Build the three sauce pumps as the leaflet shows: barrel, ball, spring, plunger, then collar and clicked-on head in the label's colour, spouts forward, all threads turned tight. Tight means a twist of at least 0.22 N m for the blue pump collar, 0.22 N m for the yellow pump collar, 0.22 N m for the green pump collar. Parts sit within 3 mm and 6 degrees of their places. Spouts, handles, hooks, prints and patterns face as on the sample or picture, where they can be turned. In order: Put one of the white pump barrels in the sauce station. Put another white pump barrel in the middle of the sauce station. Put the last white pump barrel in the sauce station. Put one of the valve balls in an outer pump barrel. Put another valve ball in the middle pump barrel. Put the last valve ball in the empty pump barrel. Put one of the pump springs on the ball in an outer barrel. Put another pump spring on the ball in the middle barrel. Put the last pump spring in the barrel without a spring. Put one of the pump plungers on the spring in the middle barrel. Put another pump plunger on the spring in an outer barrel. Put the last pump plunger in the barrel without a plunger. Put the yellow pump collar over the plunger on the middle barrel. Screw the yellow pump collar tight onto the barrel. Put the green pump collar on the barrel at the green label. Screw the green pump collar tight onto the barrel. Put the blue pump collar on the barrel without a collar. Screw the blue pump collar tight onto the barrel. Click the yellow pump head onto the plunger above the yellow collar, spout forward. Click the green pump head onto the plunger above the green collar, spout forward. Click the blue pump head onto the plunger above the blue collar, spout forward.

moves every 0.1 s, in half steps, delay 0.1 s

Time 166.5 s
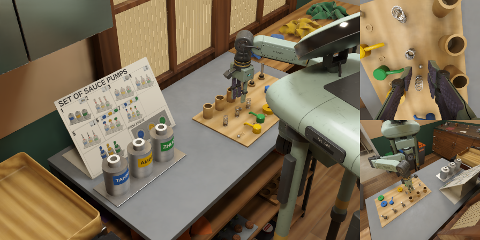C537 R555740606499600499444500583030e640693576

hold
hold
R500500500
R500504500
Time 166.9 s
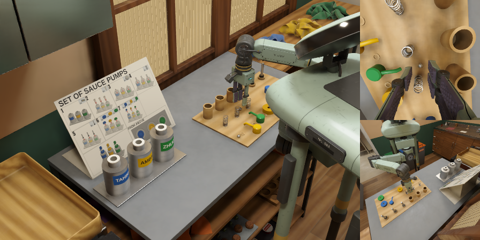C537 R556743606500600500444500583030e640694576

R500522500
R500538502
R502544502
R502536502
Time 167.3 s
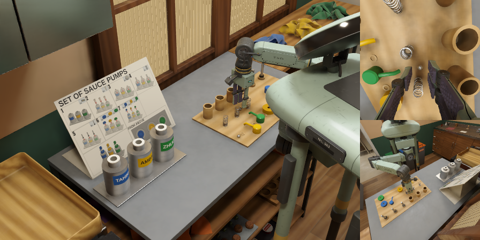C537 R556748606500600500444500583030e641697576

R502520502
hold
R500500500
hold
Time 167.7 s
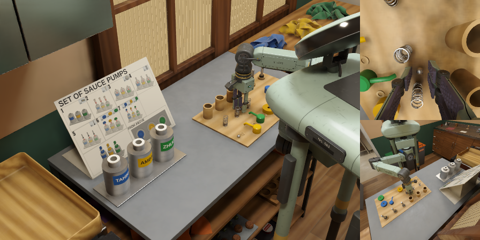C537 R556752607500600500444500583030e641698576

R500500500500500500479
R500500500
hold
hold
hold
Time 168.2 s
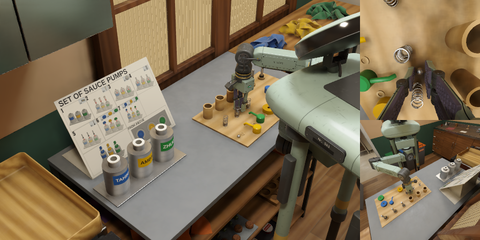C537 R556752607500600500444500583013e641698576

hold
hold
R500500500500500500497
R500500500500500500497
R500500500500500500497
R500500500500500500497
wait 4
R496476500
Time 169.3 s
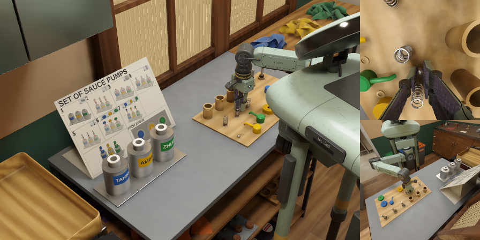C537 R556752607500600500444500583012e641698576

R488450499
R472428494
R457422483
R440420466
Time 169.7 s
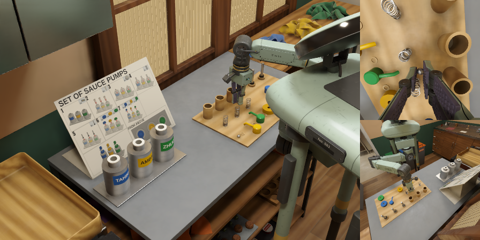C537 R551739605500600500444500583012e636691578

R427426451
R416436438
R411448430
R409456426
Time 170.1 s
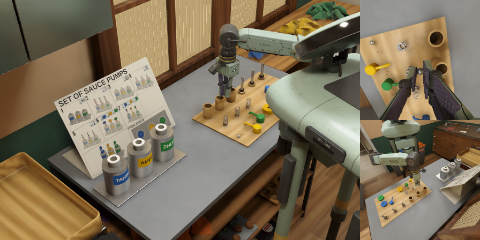C537 R534725593500600500444500583012e622681581

R407462420e413474518
R409470418e408492522
R408474416e403486515
R409478416e397496515
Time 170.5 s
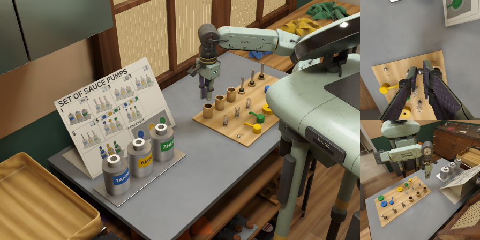C537 R515718576500600500444500583012e602676584

R412482414e393500509
R410486412e392492497
R412488412e386502494
R410490410e383504488
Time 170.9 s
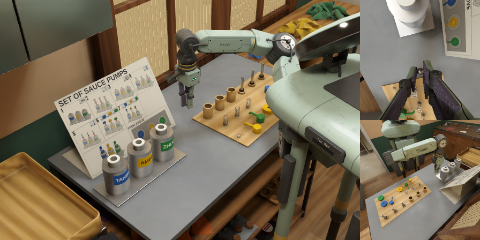C537 R496715557501600500444500583012e579675585

R412494412e392494473
R412496412e396488461
R414498410e388510462
R414502410e391518459
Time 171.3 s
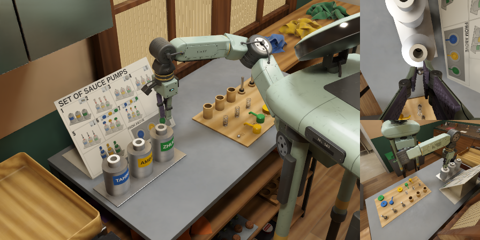C537 R478713538501600500444500583012e555675578

R412508408
R418512414
R433514427
R455522455
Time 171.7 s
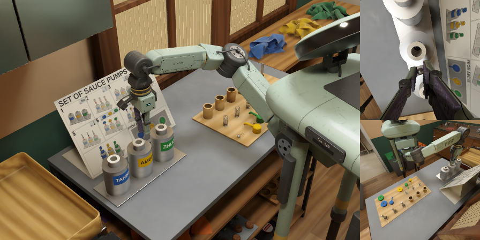C537 R461716520501600500444500583012e535677565

R479528481
R494522498
hold
R500500502
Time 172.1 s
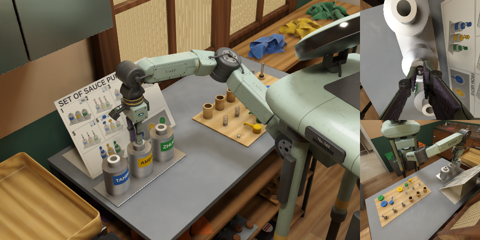C537 R458720518500600500444500583012e533678564

hold
R500500500500500500518
hold
R500498500
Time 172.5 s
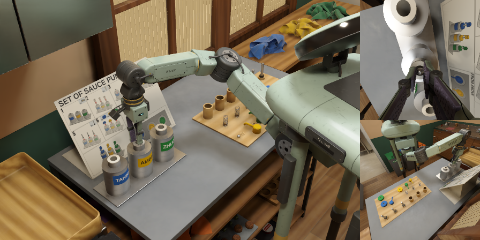C537 R458720518500600500444500583019e533678564

hold
hold
hold
R502498500
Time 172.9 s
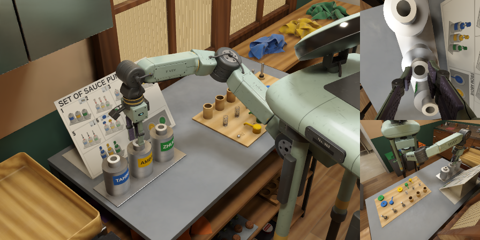C537 R458719518500600500444500583030e533678564

R512484503
R530472508
R565476520500502500500
R600492531500506500500
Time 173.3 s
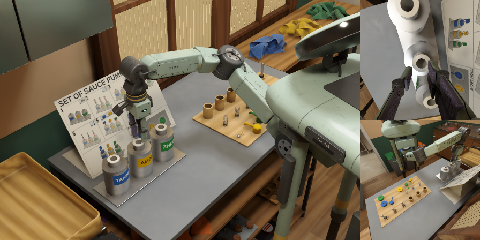C537 R465715519500600500444500583030e538676567

R620508538500508500500
R625520543500510498500
R627528547498510498500
R625530549498512498500
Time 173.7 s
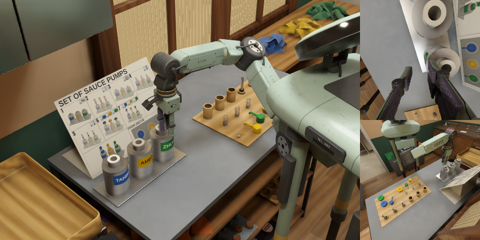C537 R490719528499600501450499586030e561676581

R623534552500512498500
R619536554500510498500e622542538
R618540558498510498500
R614540562498512498500
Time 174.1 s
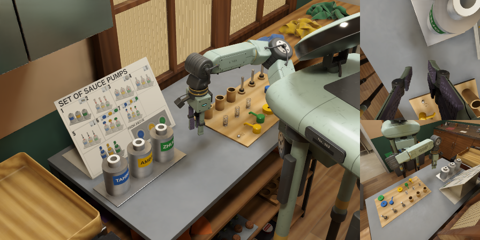C537 R515726539499600500457499590030e588685589

R614544566500512496500e644546502
R610546566500510498500e656530478
R604546565500510498500e655524462
R600548565500510498500e648522448
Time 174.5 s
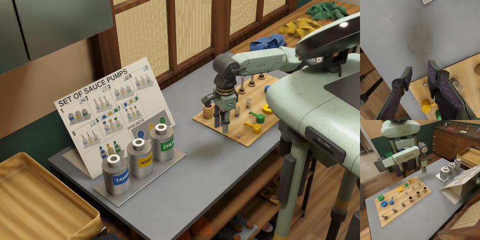C537 R538735553499600500464500593030e621693586

R575544549500508498500e603524455
R552538536500506498500
R523520518
R508508507
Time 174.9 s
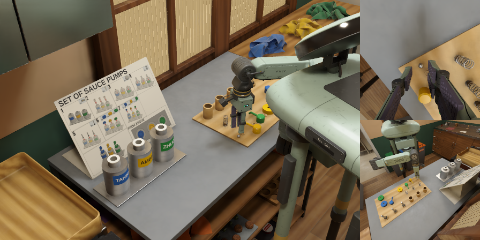C537 R550743561500600500468500595030e637698579

hold
hold
R498520500
R498540500
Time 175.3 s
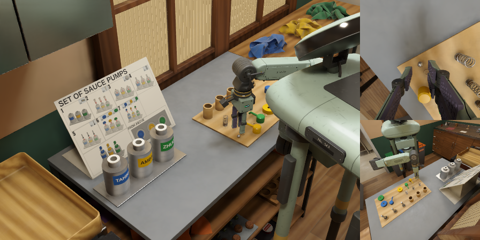C537 R550744561500600500468500595030e637699579

R500546500
R500536500
R500520500
hold
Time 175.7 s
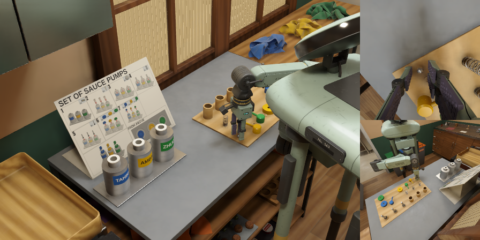C537 R550752561500600500468500595030e637702580

R500500500
hold
R500500500500502500479
hold
hold
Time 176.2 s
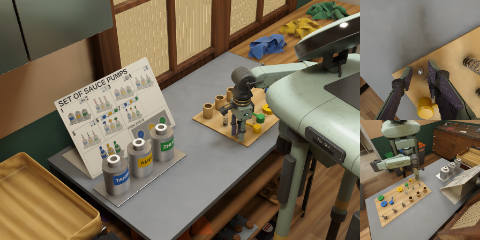C537 R550752561500600500469500595025e637702580

hold
hold
hold
hold
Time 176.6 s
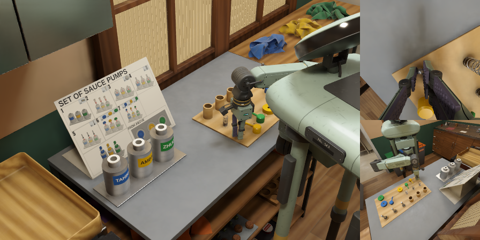C537 R550752561500600500469500595012e637702580

hold
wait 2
R490480493
R477458482
R452446463
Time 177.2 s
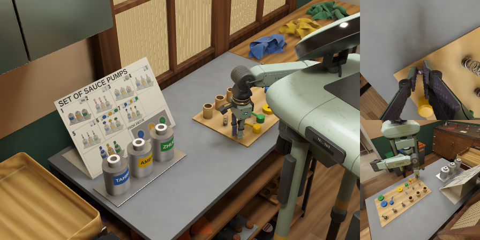C537 R547748559500600500469500595012e634699581

R430444445
R412448434
R408452432
R403454429e363446515
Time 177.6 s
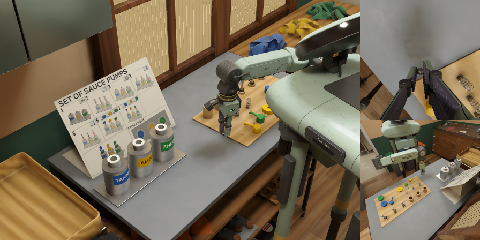C537 R531737547500600500469500595012e611685586

R400458431e355472512
R400464433e353490506
R396464435e352498496
R398466437e365486477
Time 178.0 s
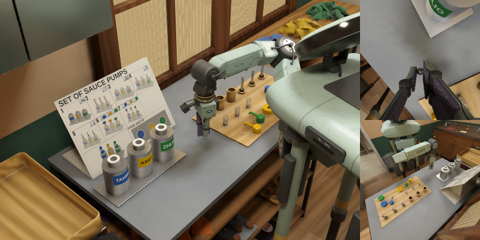C537 R510728533501600500469500595012e580680587

R396466437e368494469
R396468439e372502461
R390470440e379496450
R390474442e394486439
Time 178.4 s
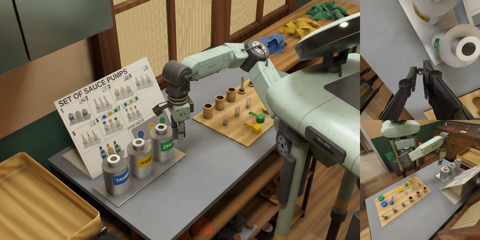C537 R487721519501600500469500595012e553679578

R392474445
R388476444
R385478448
R385482450
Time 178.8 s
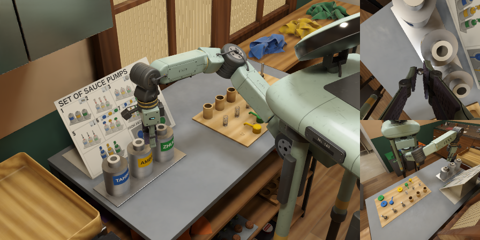C537 R464716507501600500469501595012e532676562

R387488452
R395498459
R412512468
R443524482
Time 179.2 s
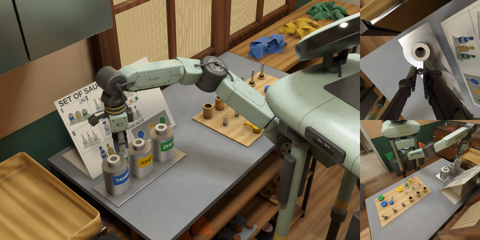C537 R443715498501600500469501595012e517678543

R472532494
R492524503
hold
hold
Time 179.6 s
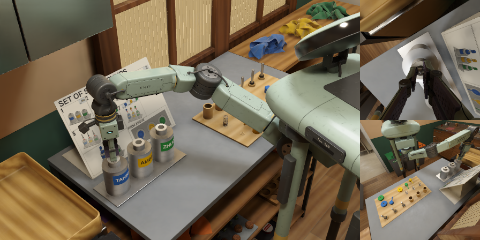C537 R440720497500600500469500595012e515681542

hold
hold
R500500502500500500525
hold
hold
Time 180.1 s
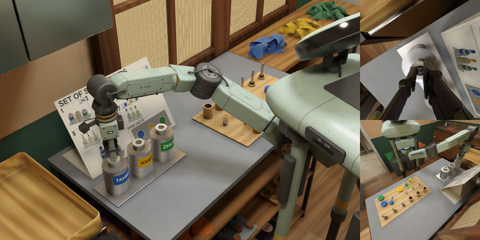C537 R440720497500600500469500595016e515680542

hold
hold
hold
R502496500
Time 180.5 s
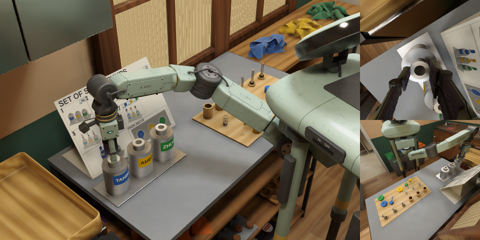C537 R440720497500600500469500595037e515680542

R509484509
R523472520
R549470545500502500500
R574478567500506500500
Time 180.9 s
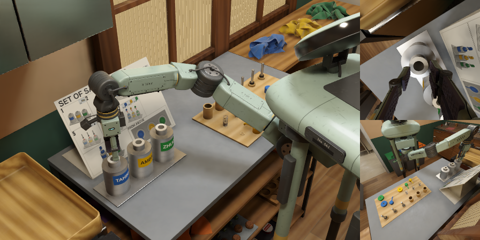C537 R443716500500600500469500595037e519678547

R589490584500510500500
R596496589500512498500
R596502589498516498500
R596504587498518498500
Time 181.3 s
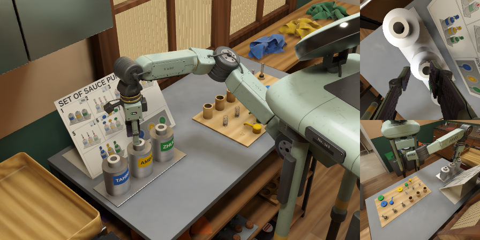C537 R461714517499600500476499597037e538675566

R600506591500520498500e605506575
R600508591500518498500
R596510589500518498500
R600512591500518498500
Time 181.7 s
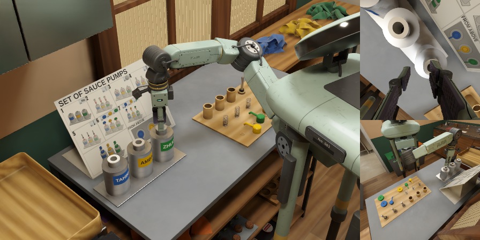C537 R482715536499600500489500599037e561676581

R598514589500518498500
R598514589500518498500
R596514589500518498500
R598516591500520498500
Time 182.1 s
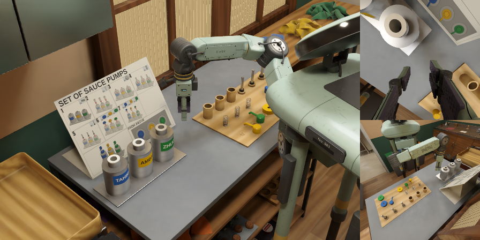C537 R502718554499600500502500600037e587681588

R598518589500520498500
R598520589500518498500
R598520589500518498500e618512480
R594520587500518498500e608506471
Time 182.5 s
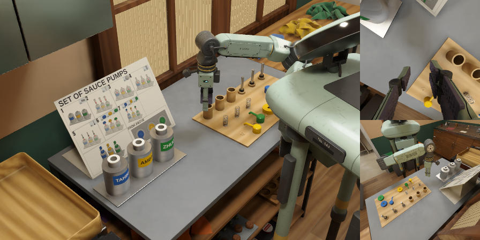C537 R523722573499600500516500599037e611686587

R594520587500518498500e598516471
R594524587500518500500e593504460
R596528589500518500500e587502456
R594528587500518498500
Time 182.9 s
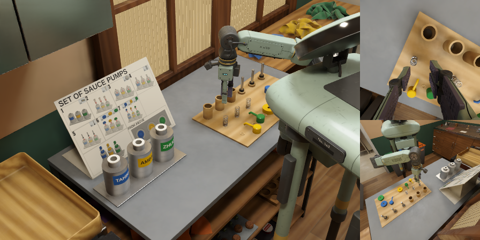C537 R543726591499600500529501596037e632688579

R591532584500518498500
R585536578502516500500e555502462
R564536556502512500500e540492467
R543534539502510498500e523500482
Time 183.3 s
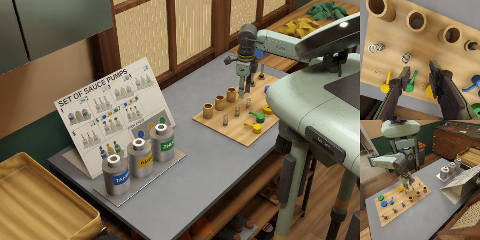C537 R561733608500600499540501591037e643690572

R517522519
hold
hold
R500500498
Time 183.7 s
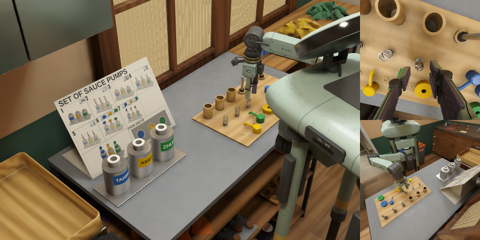C537 R565737611500600500543500590037e644691572

R500504500
R500520498
R498536498
R500540498500502500500
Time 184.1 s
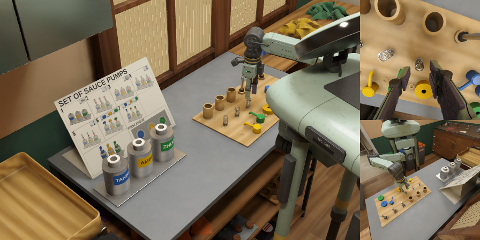C537 R565740611500600500543500590037e645693572

R500534498
R500520498
hold
hold
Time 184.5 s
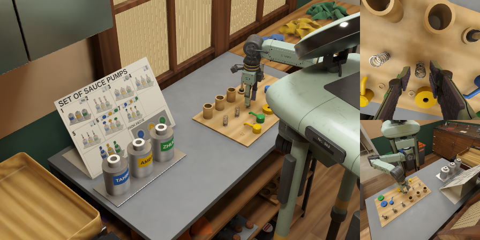C537 R565746611500600500544500590037e646695572

hold
hold
R500500500500500500478
hold
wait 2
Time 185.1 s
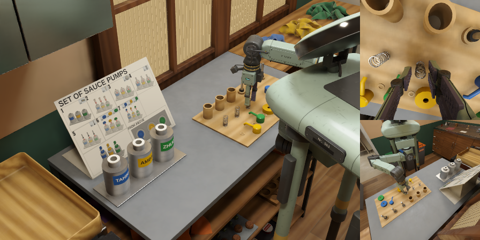C537 R565746611500600500544500590025e646695572

hold
hold
hold
hold
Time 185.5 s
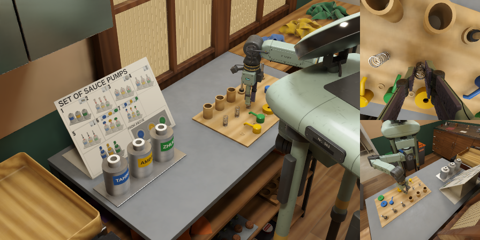C537 R565746611500600500544500590018e646695572

R498480500
R494458496
R471444482
R442442466
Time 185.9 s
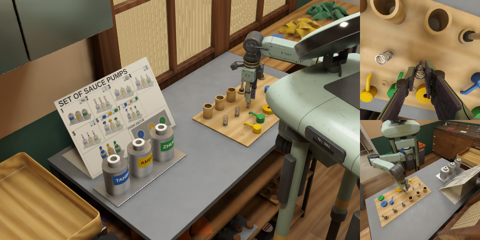C537 R562738609500600500544500590018e644691572

R419448452
R406450441
R400456435
R400460433
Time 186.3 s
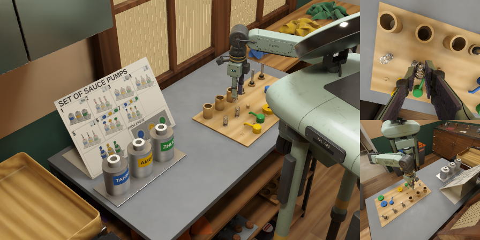C537 R544728598501600500544499590018e630682577

R398464431e418472527
R401466427e409492534
R403470425e406490528
R403472423e398494525
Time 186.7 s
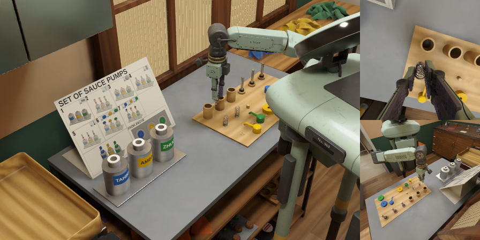C537 R523721583501600500544500590018e611677583

R405472421e394496519
R405474417e393488507
R409476418e390494503
R409478418e388500498
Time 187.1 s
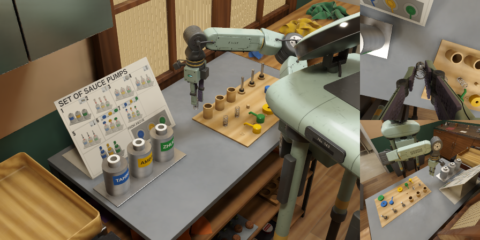C537 R503715565501600500544499590018e588676585

R409480416e391490485
R414482414e398482473
R422486415e397502475
R427492419e402508473
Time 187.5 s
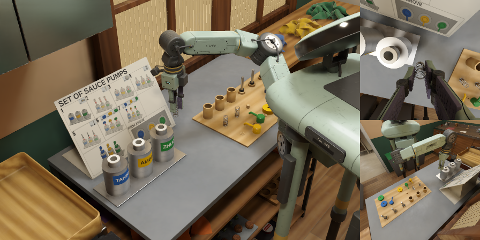C537 R485711548501600500544499590018e565674581

R444500438e428506475
R465504462
R483506481
hold
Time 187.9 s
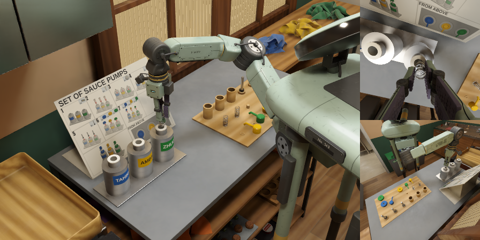C537 R477712538501600500544499590018e554675577

hold
hold
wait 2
R500502500
R500506500
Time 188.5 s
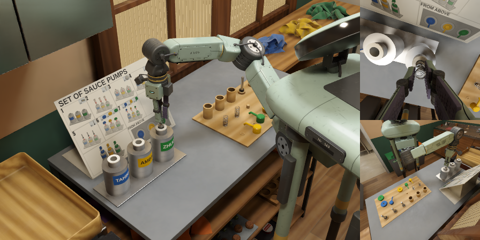C537 R477712538500600500544500590018e554675577

R500510500
R500512500
R502510500
R502510500
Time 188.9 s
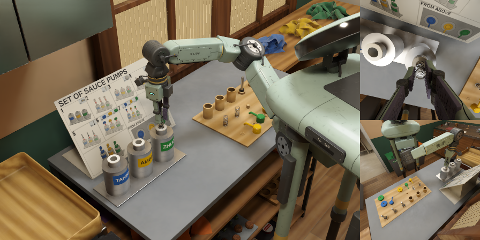C537 R476714538500600500544500590018e554676577

R500510500
R500512500
R500512500
R500510502
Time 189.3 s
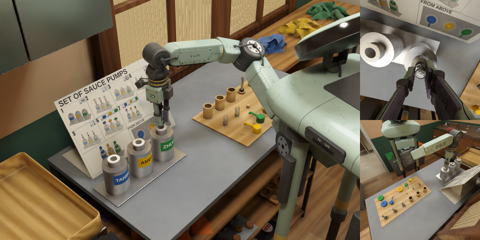C537 R477716538500600500544500590018e555677578

R500510502
R500512500
R500512500
R500510500
